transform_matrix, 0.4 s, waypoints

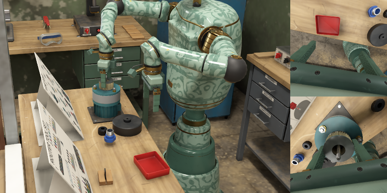R 458 -25 171, 0 0 -100, -50 -87 0, 67. L 372 382 263, 0 0 -100, 0 -100 0, 110. Base. Camera 822 1706 979, -27 -85 -45, -96 29 4
right matrix: 0.868 -0.496 0.003 0.458 -0.496 -0.868 0.000 -0.025 0.002 -0.002 -1.000 0.171; gripper: 0.067
left matrix: 1.000 -0.001 -0.004 0.372 -0.001 -1.000 0.003 0.382 -0.004 -0.003 -1.000 0.263; gripper: 0.110
base: 0.000 0.000 0.000

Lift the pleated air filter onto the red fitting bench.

right matrix: 0.868 -0.496 0.002 0.458 -0.496 -0.868 0.000 -0.024 0.002 -0.001 -1.000 0.181; gripper: 0.057
left matrix: 1.000 -0.001 -0.004 0.372 -0.001 -1.000 0.004 0.382 -0.004 -0.004 -1.000 0.263
